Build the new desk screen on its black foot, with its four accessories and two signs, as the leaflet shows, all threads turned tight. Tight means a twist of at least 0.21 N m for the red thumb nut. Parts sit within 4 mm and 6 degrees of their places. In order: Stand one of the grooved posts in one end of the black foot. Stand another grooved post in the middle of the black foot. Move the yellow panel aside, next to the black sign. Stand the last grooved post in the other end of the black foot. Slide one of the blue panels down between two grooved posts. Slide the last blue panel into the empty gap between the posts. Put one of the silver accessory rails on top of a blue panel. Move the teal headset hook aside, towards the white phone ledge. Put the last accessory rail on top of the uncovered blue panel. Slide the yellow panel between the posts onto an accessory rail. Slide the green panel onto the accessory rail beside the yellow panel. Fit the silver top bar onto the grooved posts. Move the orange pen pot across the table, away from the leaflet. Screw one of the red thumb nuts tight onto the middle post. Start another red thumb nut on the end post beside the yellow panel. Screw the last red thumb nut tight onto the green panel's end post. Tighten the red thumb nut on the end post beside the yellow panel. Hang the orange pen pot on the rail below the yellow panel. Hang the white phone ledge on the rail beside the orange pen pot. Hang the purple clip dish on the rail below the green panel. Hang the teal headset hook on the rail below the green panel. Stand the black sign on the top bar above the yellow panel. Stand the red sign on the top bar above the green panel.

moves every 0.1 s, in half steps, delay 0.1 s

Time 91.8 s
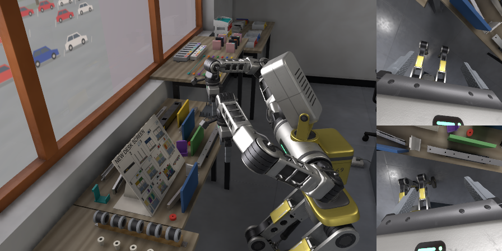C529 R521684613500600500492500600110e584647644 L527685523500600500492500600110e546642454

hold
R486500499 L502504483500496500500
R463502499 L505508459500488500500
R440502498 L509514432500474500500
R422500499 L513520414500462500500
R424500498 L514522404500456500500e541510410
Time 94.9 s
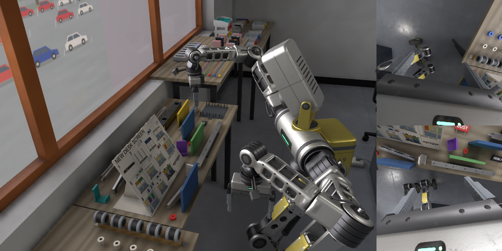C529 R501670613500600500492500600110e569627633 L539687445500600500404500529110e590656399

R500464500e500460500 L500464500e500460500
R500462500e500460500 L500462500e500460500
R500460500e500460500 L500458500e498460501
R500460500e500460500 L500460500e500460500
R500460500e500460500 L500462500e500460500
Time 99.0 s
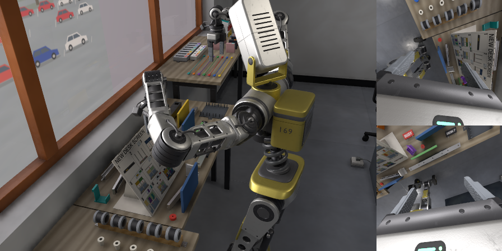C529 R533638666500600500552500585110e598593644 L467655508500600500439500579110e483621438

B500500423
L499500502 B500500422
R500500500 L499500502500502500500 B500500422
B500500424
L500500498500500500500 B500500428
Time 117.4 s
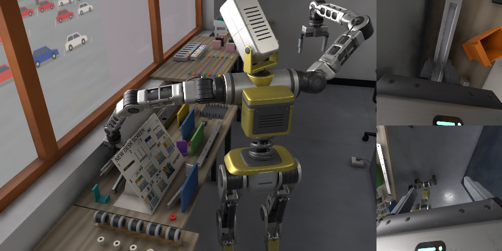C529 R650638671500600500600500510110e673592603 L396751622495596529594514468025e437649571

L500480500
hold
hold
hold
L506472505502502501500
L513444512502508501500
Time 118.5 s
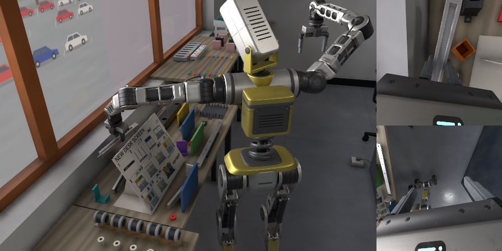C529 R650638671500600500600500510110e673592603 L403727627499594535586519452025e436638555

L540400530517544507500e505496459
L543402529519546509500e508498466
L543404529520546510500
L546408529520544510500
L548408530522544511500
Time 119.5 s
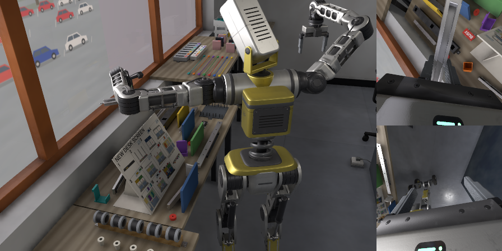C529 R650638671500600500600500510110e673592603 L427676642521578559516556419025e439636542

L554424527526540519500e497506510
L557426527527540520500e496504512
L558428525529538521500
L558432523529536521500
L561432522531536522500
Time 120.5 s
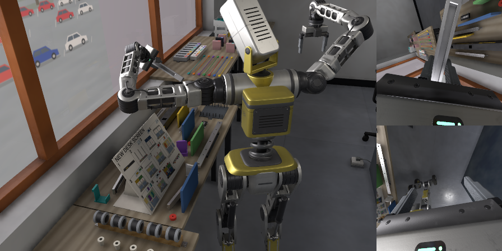C529 R650638671500600500600500510110e673592603 L459638656540556572441576474025e437637550

L565450516534532528500
L564454514533530529500
L563456512535528530500
L563460509536526529500
L561464508536524529500
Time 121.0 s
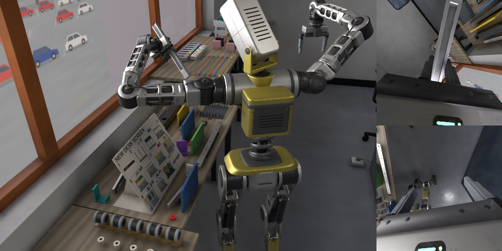C529 R650638671500600500600500510110e673592603 L477625660548545576420557517025e436636557

L560468506538524530500
L558472505538522530500
L558476503538520530500
L556478499538520530500
L551482495531516522500
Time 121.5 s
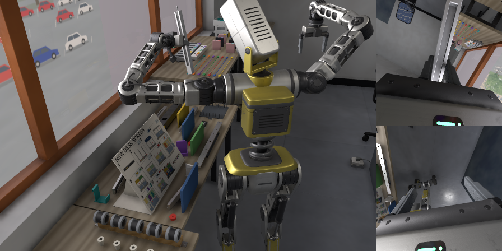C529 R650638671500600500600500510110e673592603 L493617662553532578415520549025e436635563

L544488495519510514500
L525492496510504507500
L508496499
hold
hold
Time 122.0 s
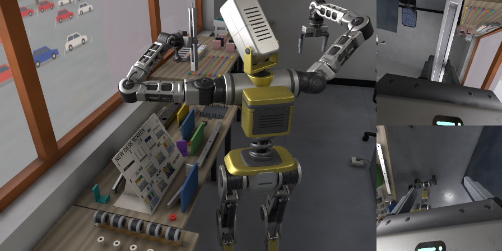C529 R650638671500600500600500510110e673592603 L502614661556526579418500558025e436634565

B500500496
B500500485
B500500470
R503500500 L502498501 B500500455
R504500498 L504498501 B500500444
B500500436
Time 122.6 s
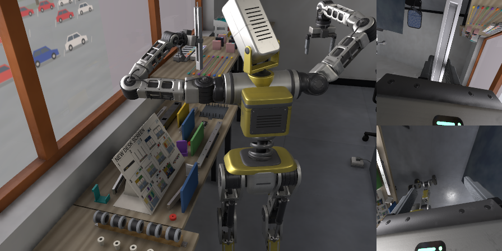C529 R660638663500600500600500502110e676592594 L511614666562526574423500564025e437634576

B500500431
R501500498 L500498500 B500500431
B500500435
B500500442
B500500453
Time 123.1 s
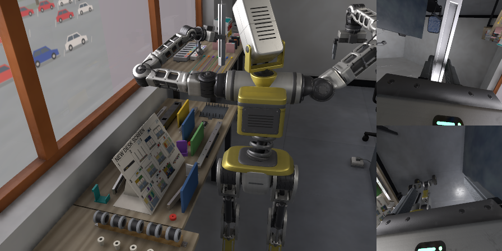C529 R684638636500600500597500476110e682592565 L541614677579526556442500582025e446634609

R498500501 B500500467
L496498499 B500500483
B502500495
R498500502 L496498499 B508500501
B517500501
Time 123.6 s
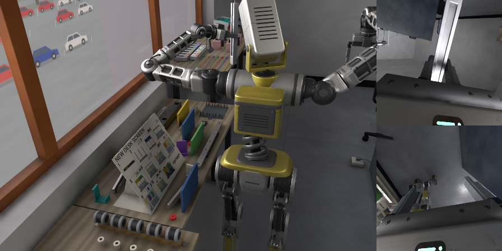C529 R692638623500600500594500466110e682592552 L554614679584526547451500587025e452634622

B527500501
B536500501
R502500502 B544500501
B550500500
B556500501
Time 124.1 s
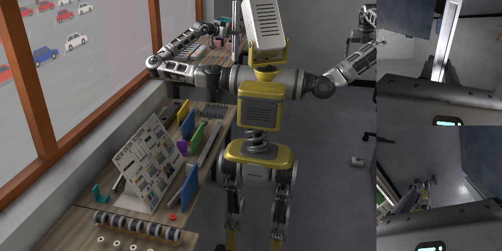C529 R697637639500600500594500466110e688592568 L558614694584526547451500587025e457634636

B560500501
B564500501
L500500500 B567500501
B569500502
B569500502
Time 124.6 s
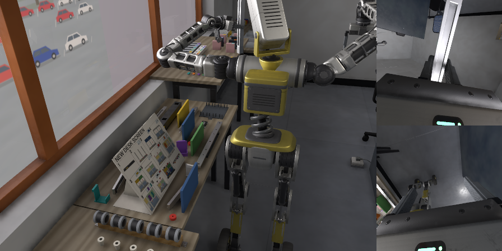C529 R708637671500600500594500467110e699592600 L569614725584526548451500587025e468634667

B567500501
B565500501
B561500501
B557500501
B551500501
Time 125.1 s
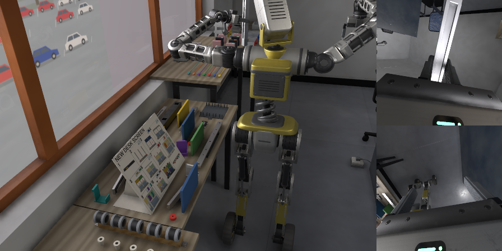C529 R719638707500600500595500467110e711592636 L581615760584526548450501587025e480634701

B544500501
B536500501
B529500501
B520500500
B511500500
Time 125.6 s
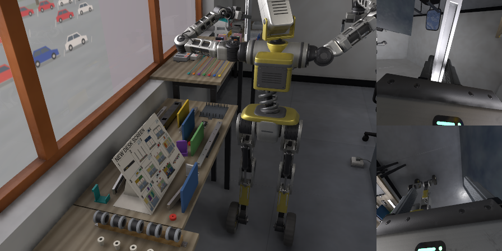C529 R727638729500600500595500468110e718592658 L588615782583526548450501586025e487634722

B503500502
B500500510
B499500522
R500500502 B500500534
L498500501 B500500544
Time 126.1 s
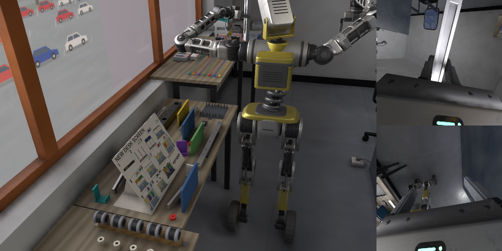C529 R725637735500600500596500471110e719592664 L585614783582526551447500585025e486634721

R498500501 B501500554
R497500501 L498498499 B501500562
L498498499 B500500569
B500500573
B500500576
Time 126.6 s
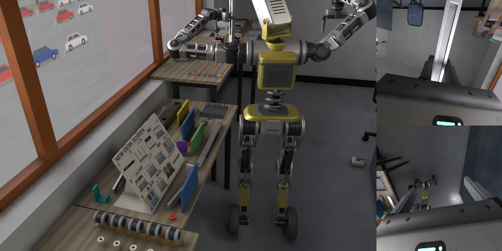C529 R707638760500600500600500492110e716592689 L559615777569526567430501572025e476634695

R500500500 B500500576
B500500575
B500500572
B500500566
B500500559
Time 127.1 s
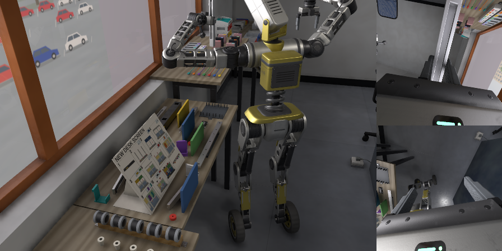C529 R674638785500600500598500520110e704592720 L528614759547526584413500549025e473634657

B500500551
B500500541
R502500499 B500500530
R504500499 B500500518
L503498500
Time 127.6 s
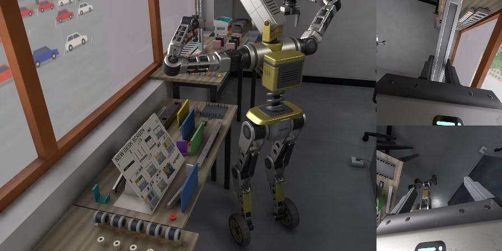C529 R651638796500600500593500538110e692592737 L512614744531526591405500532025e476634634

L504498502
R502500499
hold
hold
hold
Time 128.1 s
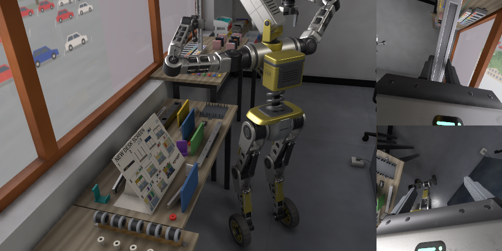C529 R651638796500600500592500538110e692592737 L512614744530526592405500531025e476634633

hold
R500504500 L500504500
R500518500e500518500 L500516500e500518500
R500534500e500536500 L500532500e498536501
R500546500e500544500 L500546500e500544500
R500550500e503544500 L500550500e502544496
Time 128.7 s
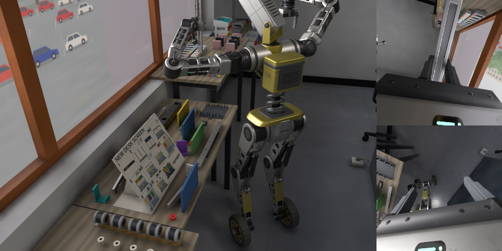C529 R650642796500600500592500539110e692596738 L512619744530526592405500531025e476638632

R502546499e503542500 L502546499e500540497
R500542500e500540500 L502540499e500538500
R500540500e500540500 L500538500e500540500
R500538500e500540500 L500536500e498540501
R500532500e497538500 L500530500e498538504
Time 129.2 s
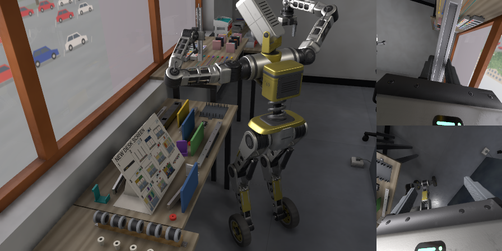C529 R650654796500600500592500538110e692608738 L512631744530526592405500531025e476649632

R500518500e496528498 L502518499e498530507
hold
L499498498
hold
L500500500
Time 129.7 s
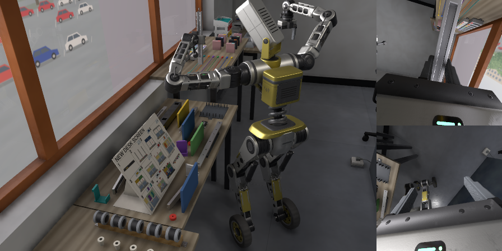C529 R650658796500600500592500539110e691613737 L512636744530526592405500531025e476655633

hold
E509500
E532501
E562503
E585505
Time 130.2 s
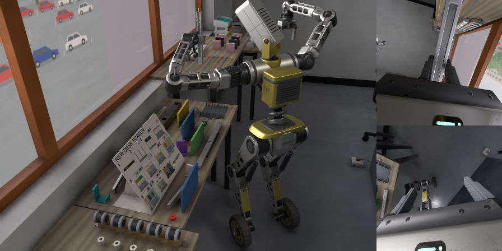C529 R650659796500600500592500539110e691613737 L512636744530526592405500531025e476655633

E590505
E572504
hold
hold
hold
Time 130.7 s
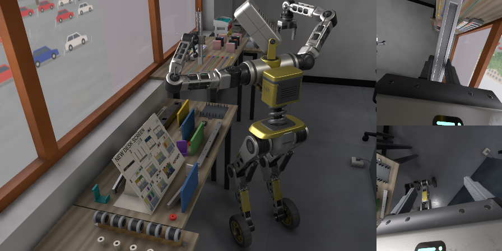C529 R650659796500600500592500539110e691613737 L512636744530526592405500531025e476655633

hold
hold
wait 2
L489520506
L474544515
L463566521
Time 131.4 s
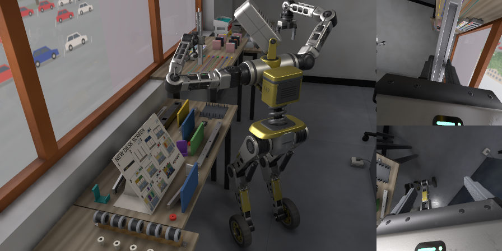C529 R650659796500600500592500539110e691613737 L511637744530526592405500531025e476656632

L458578524
L454582527
L454582527
L454582527
L454582527
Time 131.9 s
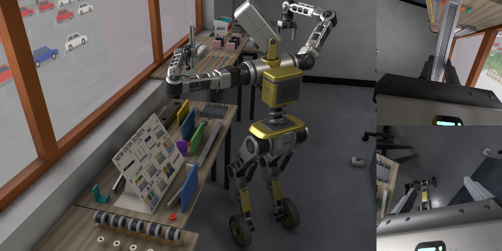C529 R650659796500600500592500539110e691613737 L499658751531526592405500532025e476658630

L454584527
L454584525
L454582525
L454580527
L456582526
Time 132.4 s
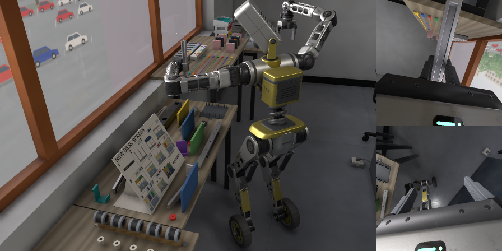C529 R650659796500600500592500539110e692613737 L487681758530526592405501531025e475662636

L456582526e496532543
L454582527e498534545
L456578524
L465564519
L476544515
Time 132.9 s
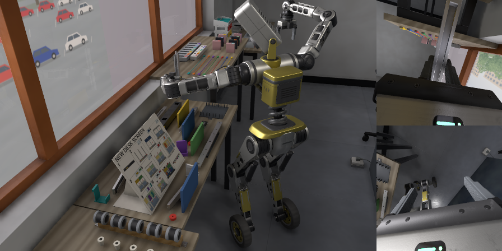C529 R650659796500600500592500539110e691614737 L474704766531526592405501532025e474672648

R502500500 L487522508
hold
hold
hold
hold
hold
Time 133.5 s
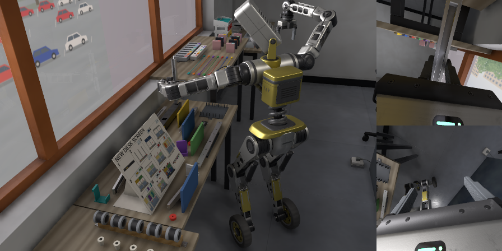C529 R650659796500600500592500539110e692614737 L471711768530526592405500531025e475676652

L500496498
L499496496502502500500
L499502496
L500510498
L500514500
L500518500
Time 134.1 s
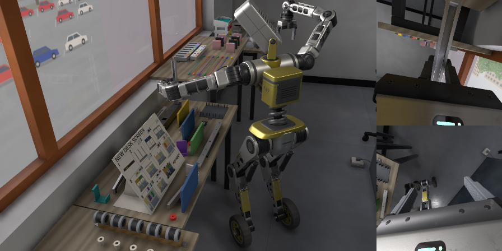C529 R650659796500600500592500539110e692614737 L470712767531526591405500532025e475676651

L500526500
L500536500
L500536500
L500532500
L500526500
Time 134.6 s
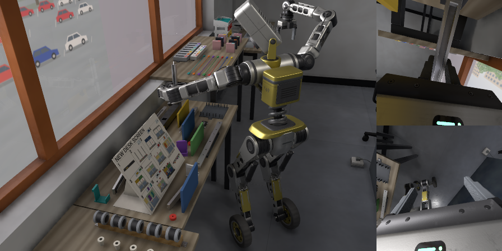C529 R650659796500600500592500539110e692614737 L470720767531526591405500532025e476681653

L500518500
hold
L502504500
hold
hold
L500504500498500500522
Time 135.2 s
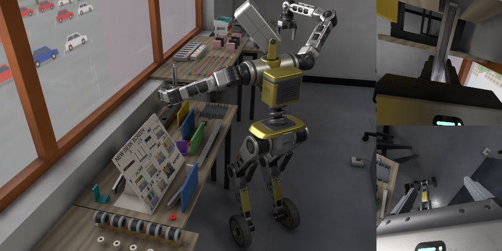C529 R651659796500600500592500539110e692614737 L470723767531526592405500532025e477683654

hold
hold
hold
L499498496
L491494475
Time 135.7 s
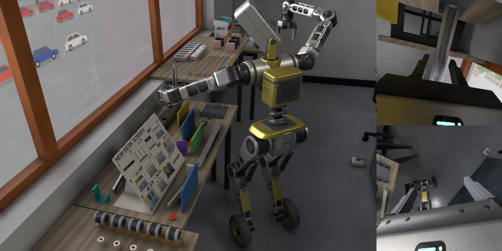C529 R651659796500600500592500539110e692614737 L470724767531526591405500532047e477683654

L483486450500500498500
L478484433489494486500
L475488429478486469500
L475494440468476449500
L473496454463464432508
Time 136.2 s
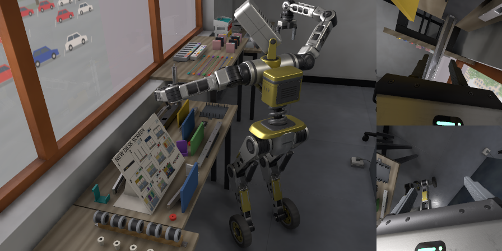C529 R651659796500600500592500539110e691614737 L465721752529532590405519524047e475675643

L469498463462456426500
L463500466464452425500
L461504466466450425500
L464508468466450425500
L462512470468448425500
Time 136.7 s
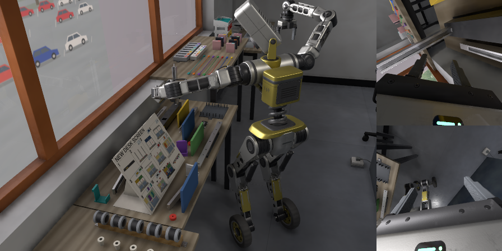C529 R650659796500600500592500539110e692614737 L456721742517546587441576472055e475667636

L463514474468448425500
L465522476468448425500
L469530477468448425500
L475540476466446425500
L478544478466444427500
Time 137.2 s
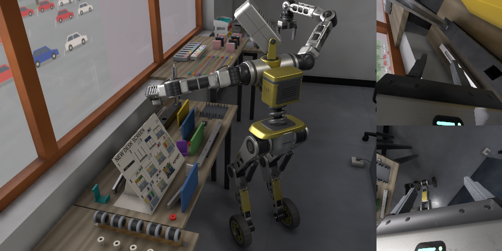C529 R650659796500600500592500539110e692614737 L447727735515560578523575438055e475665636

L474544480467442431500
L470546483465440433500e495502540
L470556483464438435500e495506550
L471562487467440441500e498522555
L479564488476458458500
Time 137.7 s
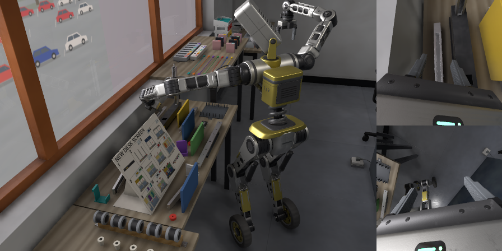C529 R651659796500600500592500538110e692613737 L439741730518574565587519455055e474667646

L490554492485478476500
L497530494494492489500
L500510498
hold
hold
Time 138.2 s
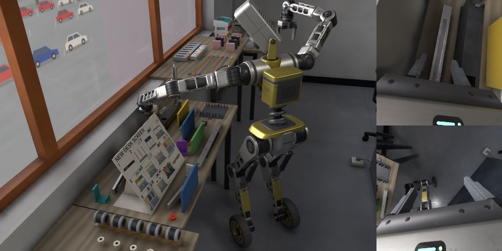C529 R650659796500600500592500539110e692614737 L437750728521576561595500468055e474673654

L502512512
L506524521498500502500
L509534529
L509534527
L506528521
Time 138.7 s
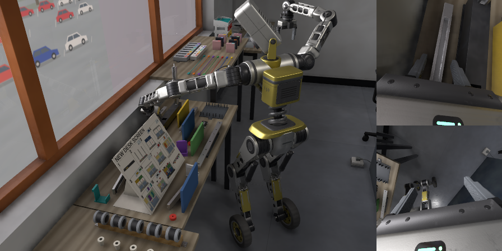C529 R651659796500600500592500539110e692614737 L438756733520577560595500468055e475677659

L504520513
L503510508
hold
hold
L500500500500500500460
L500500500500500500460
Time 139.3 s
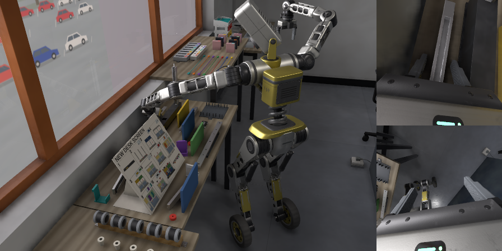C529 R650659796500600500592500539110e692614737 L439759736520577560595500468055e477680664

L500500500500500500460
L500500500500500500474
L500498500
L500488500
L498476500
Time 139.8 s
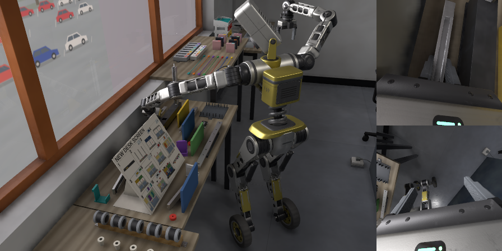C529 R650659796500600500592500539110e692614737 L439759736520577560595500468025e477680664

L498462500
L500454500
L500456498502500500500
L500464500
L500480500
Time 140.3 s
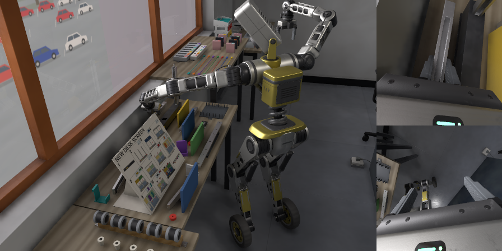C529 R650659796500600500592500539110e691614737 L439749735520577561595501468026e475674659

hold
hold
hold
R502502500 L502474487500502502500
R502504500 L505448471503506504500
L509424458506514509500
